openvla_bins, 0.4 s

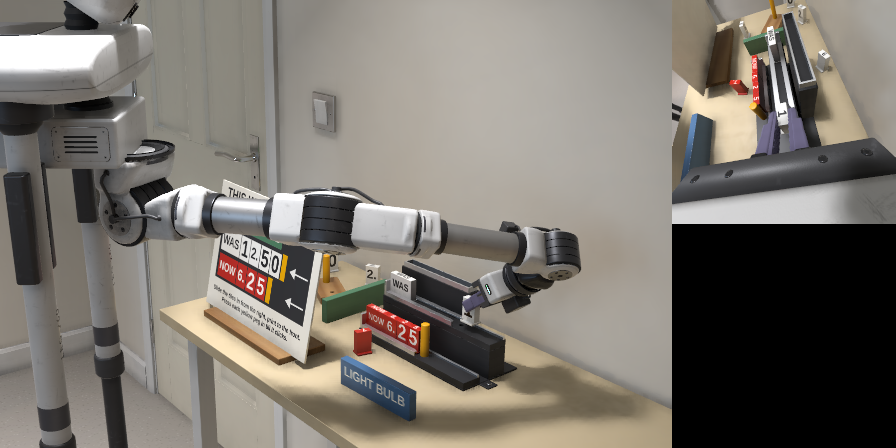R 244 139 1609, -47 40 79, 80 -18 57, 13. Base. Camera 753, 0 -95 -31

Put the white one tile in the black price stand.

125 136 134 128 129 126 1 128 128 128
